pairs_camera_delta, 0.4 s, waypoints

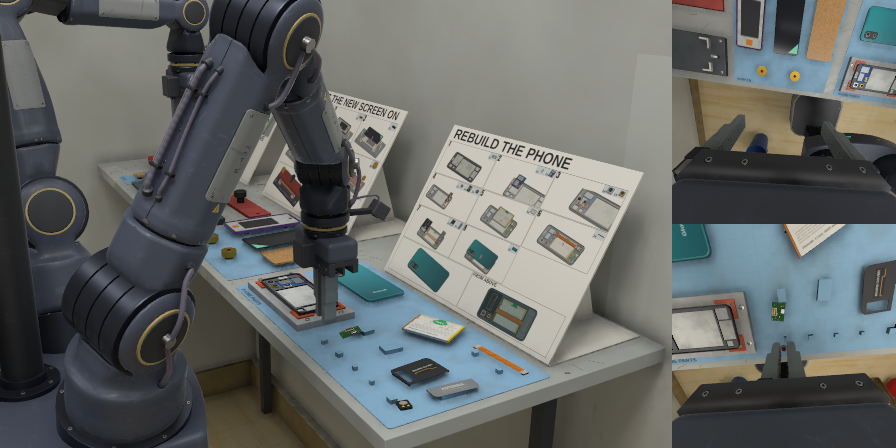R -15 126 1102, 0 95 30, 48 26 -83, 9. L -268 -162 1380, 0 95 31, 53 26 -80, 110. Base. Camera 515, 0 -95 -31

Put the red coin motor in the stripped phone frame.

R: position x=-38 y=-17 z=+72 rotation rx=+0.3 ry=+0.0 rz=+0.0 grip=-1 | L: position x=+0 y=+0 z=+1 | base forward=+0 left=+0 turn_left=+0.0
